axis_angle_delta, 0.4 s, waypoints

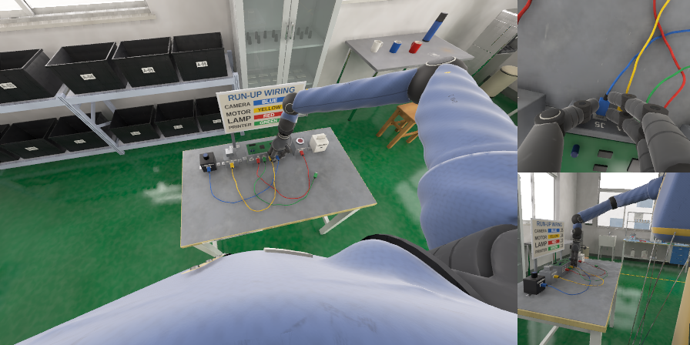R 732 -177 61, 1 7 -100, -32 94 7, 12, tips 0 -19 176, 15 16 178, -15 15 177. Camera 127 -13 880, 53 -4 -85, -9 -100 0

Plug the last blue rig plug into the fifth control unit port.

position: 1.0 0.1 0.0; rotation: -0.05 -0.99 0.11 0.1; gripper: 0.0; thumb: 0.0 1.2 -0.4; index: 0.0 -0.9 -0.3; middle: 0.0 -0.8 -0.3
